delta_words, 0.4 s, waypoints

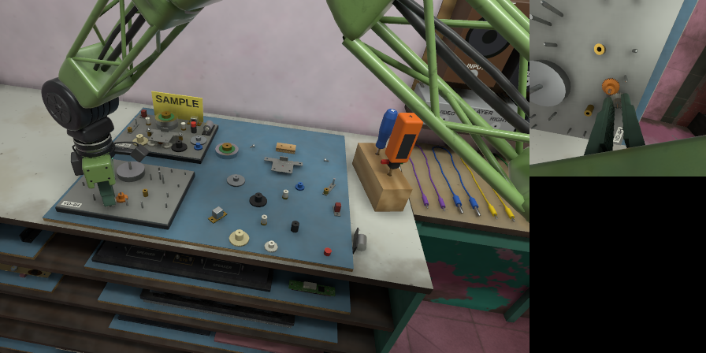R -291 528 545, 0 100 0, 37 0 -93, 13. Base. Camera 556, 5 62 78, 100 -8 0

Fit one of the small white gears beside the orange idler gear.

R up 6 open 9 B500500500
